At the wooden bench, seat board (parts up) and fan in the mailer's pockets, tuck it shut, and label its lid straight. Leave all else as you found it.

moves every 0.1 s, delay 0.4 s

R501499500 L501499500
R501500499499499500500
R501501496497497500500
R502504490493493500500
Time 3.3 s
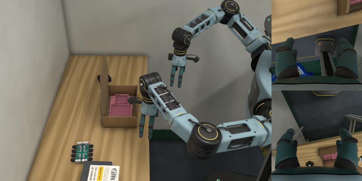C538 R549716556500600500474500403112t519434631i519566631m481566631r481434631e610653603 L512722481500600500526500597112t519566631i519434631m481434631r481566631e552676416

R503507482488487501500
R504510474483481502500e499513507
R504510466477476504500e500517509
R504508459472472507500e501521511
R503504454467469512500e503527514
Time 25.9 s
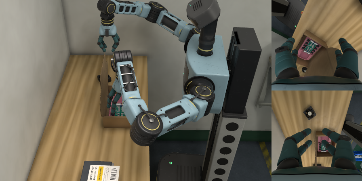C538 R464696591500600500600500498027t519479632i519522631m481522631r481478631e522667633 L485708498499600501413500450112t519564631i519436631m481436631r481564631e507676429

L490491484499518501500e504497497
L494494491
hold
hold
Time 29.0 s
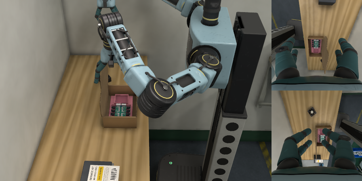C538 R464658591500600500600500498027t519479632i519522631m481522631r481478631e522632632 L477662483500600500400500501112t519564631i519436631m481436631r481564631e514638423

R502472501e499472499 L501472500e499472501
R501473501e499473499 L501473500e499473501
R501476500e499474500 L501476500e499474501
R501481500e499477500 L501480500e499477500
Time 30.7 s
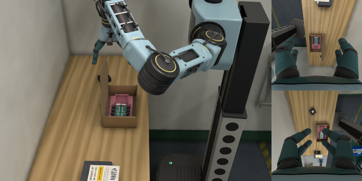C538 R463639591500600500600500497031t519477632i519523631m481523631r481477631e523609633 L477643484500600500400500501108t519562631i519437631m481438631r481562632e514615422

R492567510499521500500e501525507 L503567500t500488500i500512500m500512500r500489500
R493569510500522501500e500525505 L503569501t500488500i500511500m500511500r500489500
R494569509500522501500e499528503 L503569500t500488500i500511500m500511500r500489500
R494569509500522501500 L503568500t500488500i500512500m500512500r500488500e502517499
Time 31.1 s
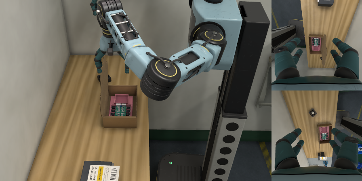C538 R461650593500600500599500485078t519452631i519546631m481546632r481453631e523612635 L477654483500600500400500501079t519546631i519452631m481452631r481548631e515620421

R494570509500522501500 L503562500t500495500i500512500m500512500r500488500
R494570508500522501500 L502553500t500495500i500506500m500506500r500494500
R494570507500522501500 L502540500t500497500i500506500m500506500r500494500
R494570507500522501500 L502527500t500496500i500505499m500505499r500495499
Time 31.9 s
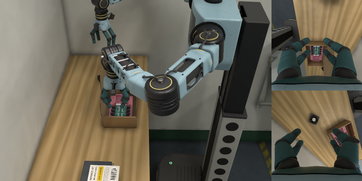C538 R456695599501600500580499440080t519452631i519548631m481548631r481452631e522630636 L478696484501600499400501501033t519524631i519475632m481475631r481526632e517632419

R498543503500514501500e494518484
R498530503500510501500 Lt500501500m500499500r500501500
R500517501 Li500499500
hold
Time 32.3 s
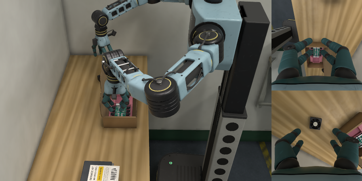C538 R454718601501600500563499422080t519452631i519548631m481548631r481452631e521641631 L478699484500600500400500501024t519520631i519480631m481480631r481520631e517633419

hold
hold
hold
R501504500
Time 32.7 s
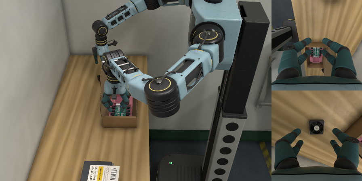C538 R453730602501600499552499415080t519452631i519548631m481548631r481452631e519646627 L478699483500600500400500501027t519522631i519479631m481478631r481522631e517633419

R501510501
R501521501
R501529501501500501500
R501533500
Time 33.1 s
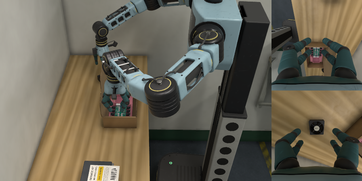C538 R453731602500600500552499415080t519452631i519548631m481548631r481452631e519646627 L478699484500600500400500501028t519522631i519478631m481478631r481522631e517633419

R501533500
R501529500
R501523500
R501516501
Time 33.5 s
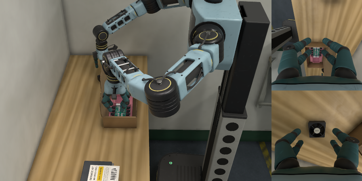C538 R453738602500600500552500415080t519452631i519548631m481548631r481452631e519649625 L478699484500600500400500501028t519522631i519478631m481478631r481522631e517633419

R501511500
hold
hold
hold
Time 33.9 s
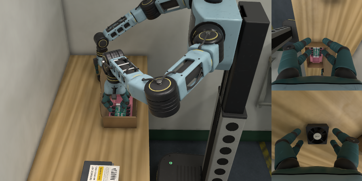C538 R453747602500600500552500415080t519452631i519548631m481548631r481452631e518655619 L478699483500600500400500501028t519522631i519478631m481478631r481522631e517633419

hold
Rt500512500i500489500m500489500r500511500
hold
Rt500512500i500489500m500489500r500511500
Rt500505500i500490500m500490500r500510500
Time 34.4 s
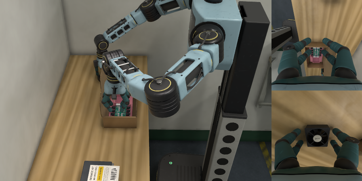C538 R453749602500600500552500415080t519452631i519548631m481548631r481452631e518656617 L478699483500600500400500501028t519522631i519478631m481478631r481522631e517633419

Rt500505500i500495500m500495500r500505500
Rt500501500i500499500m500499500r500501500
Rt500507500i500492499m500492499r500509499
Rt500512498i500483497m500483497r500517497
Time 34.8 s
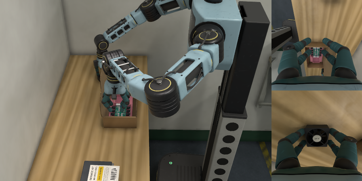C538 R453750602500600500552501415058t519464631i519538631m481538632r481463631e518656617 L478699483500600500400500501028t519522631i519478631m481478631r481522631e517633419

Rt500514497i500478495m500478495r500521495
Rr500520496
R502499500
Ri500479496m500479496
R502497501
R502493501
R505486500500499500500
R511478500500497500500
R521471500500493500500e510479534
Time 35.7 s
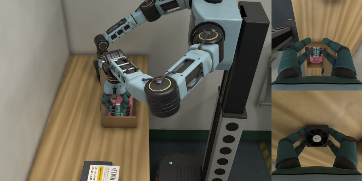C538 R453750602500600500552501415054t519466631i519536631m481536631r481465631e518656617 L478699483500600500400500501028t519522631i519478631m481478631r481522631e517633419

R534466500500488500500e516475542
R547465499499483499500e523474546 L501499501
R558467498499479499500e530476546
R561471493499477499500e530480539
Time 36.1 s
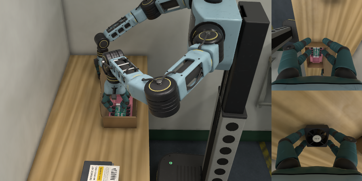C538 R453747602500600501552501415054t519466631i519536631m481536631r481465631e519654621 L478699483500600500400500501028t519522631i519478631m481478631r481522631e517633419

R558475485500475499500e525484529
R547479473500473498500e512489514
R534484459500472498500
R519489447500472498500
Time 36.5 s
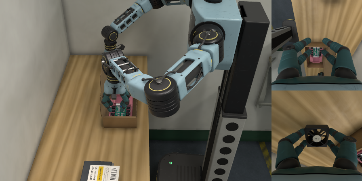C538 R466735601499600501566501425054t519466631i519536631m481536631r481465631e526646636 L478699484500600500400500501028t519522631i519478631m481478631r481522631e517633419

R507495438500474499500
R498498432500475499500
R494499429499475500500
R492499432499477500500e466506451
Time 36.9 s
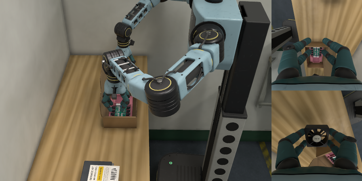C538 R481729596499600501583501444054t519466631i519536631m481536631r481465631e532641643 L478699484500600500400500501028t519522631i519478631m481478631r481522631e517633419

R493499438499479500500
R494499449499483500500
R496499462499487500500
R498499476499492501500
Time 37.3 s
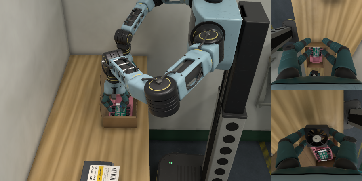C538 R482727573500600501597500474054t519466631i519536631m481536631r481465631e522644632 L478699484500600500400500501028t519522631i519478631m481478631r481522631e517633419

hold
R500499496500498501500
hold
hold
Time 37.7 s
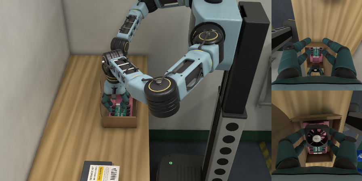C538 R480727555501600500600499495054t519466631i519536631m481536631r481465631e514645618 L478699483500600500400500501028t519522631i519478631m481478631r481522631e517633419

hold
hold
hold
R502499502
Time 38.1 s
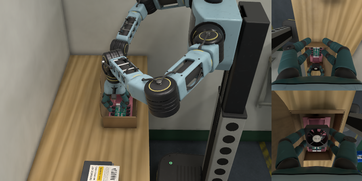C538 R479727552500600500600500499054t519466631i519536631m481536631r481465631e513646615 L478699484500600500400500501028t519522631i519478631m481478631r481522631e517633419

hold
hold
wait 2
R501504501
R501510501
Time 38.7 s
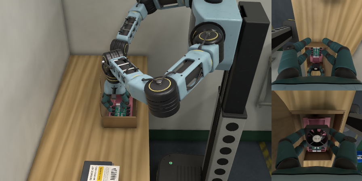C538 R479727552500600500600500499054t519466631i519536631m481536631r481465631e513646616 L478699484500600500400500501028t519522631i519478631m481478631r481522631e517633419

R501519501
R501527501
R501532501
R501532501
R501527501
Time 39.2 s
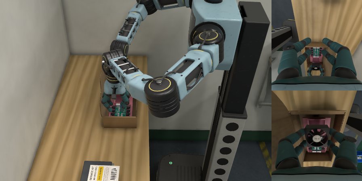C538 R479729552500600500600500499054t519466631i519536631m481536631r481465631e513646615 L478699484500600500400500501028t519522631i519478631m481478631r481522631e517633419

R501522501
R501515501499500501500
R501510501
hold
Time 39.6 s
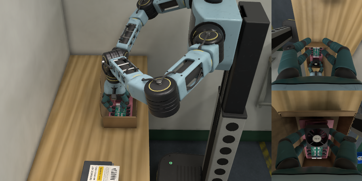C538 R479739552501600500600499498054t519466631i519536631m481536631r481465631e514651613 L478699484500600500400500501028t519522631i519478631m481478631r481522631e517633419

hold
hold
Rt500510499i500484498m500484498r500515498 L498495503501501500500
Rt500503500i500495500m500495500r500505500 L493491507503501500500
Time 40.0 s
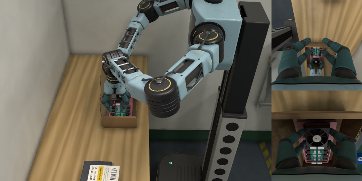C538 R479744552500600500600500499054t519466631i519536631m481536631r481465631e515654611 L478699483500600500400500501028t519522631i519478631m481478631r481522631e517633419

Rt500499500i500501500m500501500r500499500 L484485514507501500500
Rt500497500i500503500m500503500r500497500 L476482520510500500500
R501496501t500495500i500505500m500505500r500495500 L468485525512500500500
R501490501t500492500i500507500m500507500r500492500 L465491528513500500500
R501478501t500494500i500504500m500505500 L468499526512501501500
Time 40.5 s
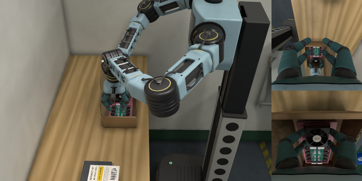C538 R479745552500600500600500499055t519465631i519537631m481536631r481465631e515655611 L477698484500600501400500501028t519522631i519478631m481478631r481522631e517633419

R501466501m500502500r500497500 L474505522510501501500
R502453505499500500500e496475516 L484506515507500501500
R503444511 L492505508
R504441522497500499500t500500501 L498502504502500501500
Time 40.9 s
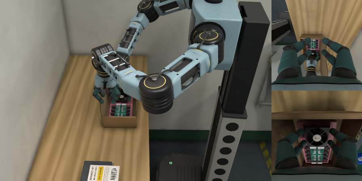C538 R479744552500600500600500499065t519460631i519541631m481541631r481460631e515654611 L468694492501599513400501502028t519522631i519478631m481478631r481522631e512633423

R505441531496500499500
R506443540494500499500t500501500 L501500501
R506446546494500499500
R502449547493500499500
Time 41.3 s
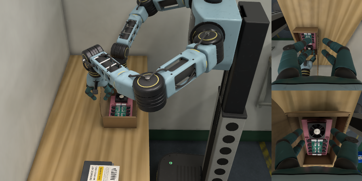C538 R479730554499600499600501498071t519456631i519543631m481543631r481457631e514647617 L461695498501598522400501502028t519522631i519478631m481478631r481522631e509635427

R496453545493500499500
R483460536492500499500
R470469526492500499500
R460480515492500499500e494494495
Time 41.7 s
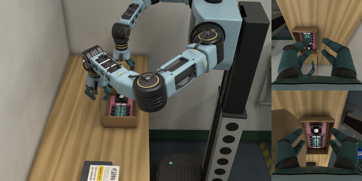C538 R481712565499600493600501498070t519457631i519543631m481543631r481457631e520638632 L460696498501597523400500502028t519522631i519478631m481478631r481522631e509635427

R456489505494500500500e484497485
R462495499495500500500 Le499499501
R472498497497500501500
R484499498
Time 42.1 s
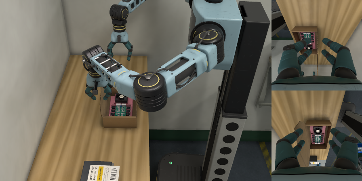C538 R477698577500599484600500498070t519457631i519543631m481543631r481457631e528633641 L461696498501597523400500502028t519522631i519478631m481478631r481522631e509635427

hold
hold
hold
hold
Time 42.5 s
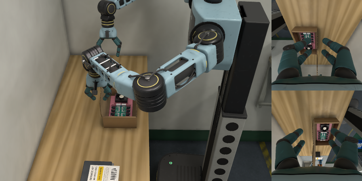C538 R464696578501598478600499498070t519457631i519543631m481543631r481457631e524632637 L460696498501597522400500502028t519522631i519478631m481478631r481522631e509635427

hold
hold
hold
R501499499
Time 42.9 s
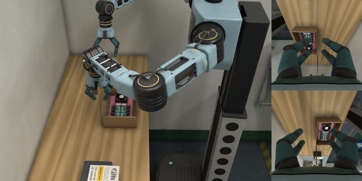C538 R462696578500597478600500498070t519457631i519543631m481543631r481457631e523632636 L460696498501597522400500502028t519522631i519478631m481478631r481522631e509635427

hold
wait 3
R502503500t500512500i500489500m500489500r500511500 L501503501
R502508499 L501507502
R502516497t500512500i500488500m500489500r500511500 L501515504
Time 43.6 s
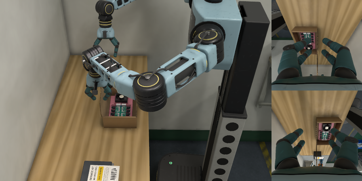C538 R461696578500598478600500498070t519457631i519543631m481543631r481457631e523632636 L460696498501597522400500502028t519522631i519478631m481478631r481522631e509635427

R501522495t500512500i500488500m500488500r500512500 L501522505
R501526494t500505500i500489500m500488500r500512500 L501526506500499500500
R501527493t500505500i500494500m500494500r500506500 L501526506
R502523494t500501500i500498499m500498499r500502499 L501522505
R502517496t500506499i500493498m500493498r500506498 L501516504
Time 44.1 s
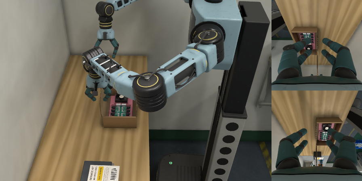C538 R462698577500597478600500498048t519469631i519533631m481534632r481466631e522633635 L460698498501597522400500502028t519522631i519478631m481478631r481522631e509635427

R502509498t500501500i500499500m500498500r500502500 L502509502
Rt500505499i500492498m500491498r500508498 L501504501
Rt500499501i500501501m500501501r500500501 L501501500500500501500
R501500500499500500500t500499500
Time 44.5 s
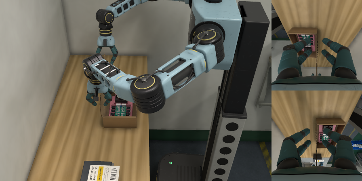C538 R461706575500598478600500498032t519476631i519525631m481525632r481476631e521637633 L460706500501597522400501502028t519522631i519478631m481478631r481522631e508639429

Rm500503501r500497501
hold
hold
Rt500504500i500494500m500494500r500505500 Lt500495500i500505500m500505500r500495500
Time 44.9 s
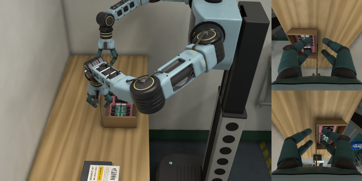C538 R462709575500597478600500498023t519480631i519519630m481519630r481481630e521638633 L460709501501597522400500502028t519522631i519478631m481478631r481522631e507640430

hold
Rt500504501i500494500m500494500r500505500 Lt500495500i500505500m500505500r500495500
Rt500504500i500494500m500494500r500505500 Lt500495500i500505500m500505500r500495500
Rt500505500i500494500m500494500r500505500 Lt500495500i500505500m500505500r500495500
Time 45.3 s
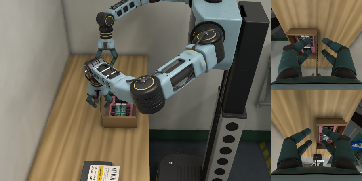C538 R461709575500597477600500498028t519478631i519522631m481521631r481478631e521638633 L460709501500597522400500502028t519522631i519478631m481478631r481522631e508640430

Rt500506500i500494500m500494500r500505500 Lt500495500i500505500m500505500r500495500
Rt500505500i500494500m500494500r500505500 Lt500495500i500505500m500505500r500495500
Rt500505500i500494500m500494500r500505500 Lt500495500i500505500m500505500r500495500
Rt500505500i500494500m500495500r500505500 Lt500495500i500505500m500505500r500495500
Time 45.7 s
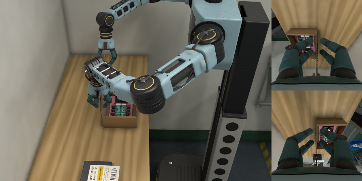C538 R462709575500597477600500498015t519483631i519514631m481514631r481485631e521638633 L460709501500597522400500502015t519515631i519484631m481484631r481516631e508640430

Rt500505500r500505500 Lt500495500i500505500m500505500r500495500
Rt500502499i500496498m500495498r500504498 Lt500499500i500505500m500505500r500495500
Rt500505496i500490494m500489494r500510495 Lt500498499i500505498m500504498r500496498
Rt500509495i500484491m500483491r500515492 Lt500494497i500511495m500510495r500490495
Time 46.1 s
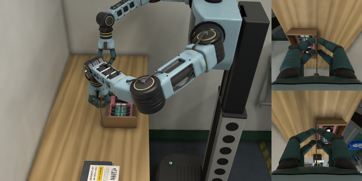C538 R462709575500597477600500498002t519490631i519508631m481507632r481490631e521638633 L460709501500597522400500502003t519509631i519490631m481490631r481510631e508640430

Rt500510495i500484491m500483491r500516492 Lt500489494i500516491m500515492r500484491
Ri500485492 L502499500500499500500m500515492
R502499500500502500500 L502499500500498500500
R504499500500507500500 L504499501500494500500
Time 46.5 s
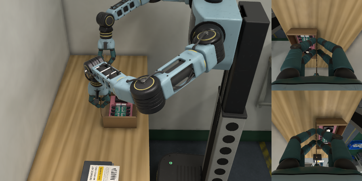C538 R462709575500597477600500498000t519491631i519506631m481506631r481492631e521638633 L460709501500597522400500502000t519508631i519492632m481492631r481508632e508640430

R506499500500514500500 L506499501500487500500
R509499499500521501500 L509499502500479500500e503496495
R511499499500525501500 L511499502500474501500
R513499498500528502500 L513499503501472502500
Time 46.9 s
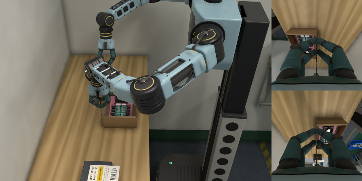C538 R462709574500597477600500497000t519492630i519506631m481506631r481492631e521638633 L460709501500597522400500500000t519507630i519493631m481493631r481507631e508640430

R514499497500529502500e507495509 L514499504501471503500
R515500496499530503500e507497508 L515500505501470503500
R515500495499530503500 L515500505501470503500
R515501494498530504500 L515501506502470504500
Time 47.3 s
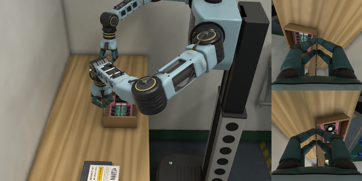C538 R464709574494597478597500475000t519491630i519505631m481506631r481492631e524638635 L462709501494597522403499478000t519507630i519493631m481493631r481507631e509639428

R514501493498531504500 L514501507502470504500
R514502492498530504500 L514502507502470505500
R514502492497530505500 L514502508503470505500
R514502491497530506500 L514502509504470506500
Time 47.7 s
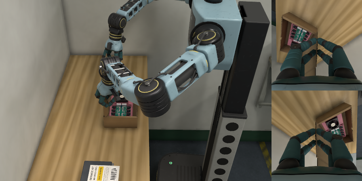C538 R467709573485597480585503448000t519491630i519505630m481506631r481492631e527637639 L466709502485597520413497450000t519507630i519494631m481493631r481506631e511639426

R514502491496530506500 L514503509504470506500
R513503490496530507500 L514503510505470507500
R513504490495529508500 L513504510505471508500
R513505490494528509500 L513505510506471509500
